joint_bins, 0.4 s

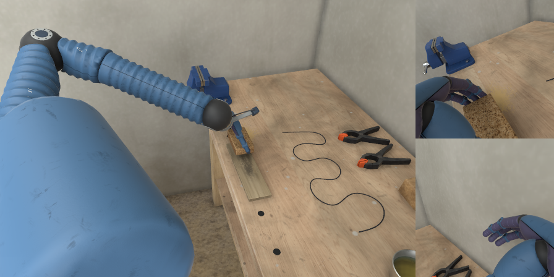R joints 65 57 -29 110 62 -64 75, 802 -327 281, 36 67 -65, 92 -36 13, 116, tips 15 -27 139, 23 111 142, 6 111 142, -11 112 137. L joints 122 44 -121 122 50 -73 141, 737 163 54, 31 -31 -90, -71 -70 0, 106, tips 16 14 142, 23 -107 143, 6 -107 142, -11 -107 138. Torso joints 233. Camera 27 -204 704, 63 46 -63, 55 -83 -4

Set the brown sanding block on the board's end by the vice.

128 128 128 128 128 128 128 255 128 128 128 128 128 128 128 128 128 128 128 128 125 127 126 128 123 129 132 201 128 128 128 128 128 128 128 128 128 128 128 128 128
